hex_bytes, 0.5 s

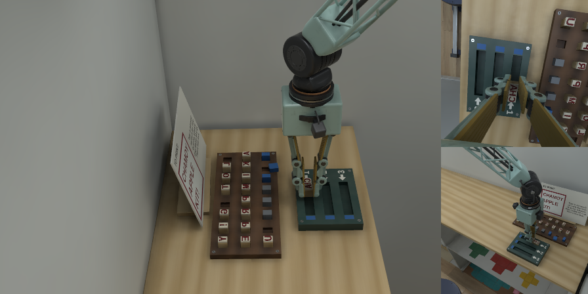R 144 913 1053, 0 100 -1, -100 0 4, 19. Base. Camera 1850, -4 60 80, 100 6 0

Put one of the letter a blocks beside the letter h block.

7E07FB87E800800800EFD800800800
